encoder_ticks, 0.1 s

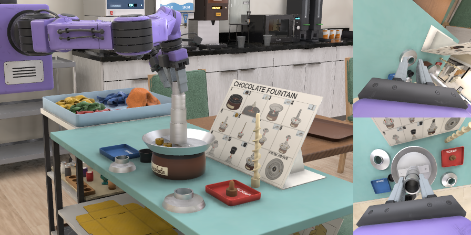R joints 92 65 92 115 -64 -104 -96, 498 -260 281, 20 0 -98, -1 -100 0, 38. L joints 90 22 79 46 -31 -77 -133, 685 110 229, 9 -53 -84, 15 -83 54, 26. Torso joints 823. Base. Camera -310 -1543 537, 51 83 -23, 85 -53 0
3097,2790,3095,3361,1318,869,952,38,3067,2296,2943,2571,1697,1171,534,26,823,0,0,2048

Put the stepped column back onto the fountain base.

3091,2793,3091,3364,1307,878,948,26,3067,2298,2943,2574,1696,1172,534,26,823,0,0,2048
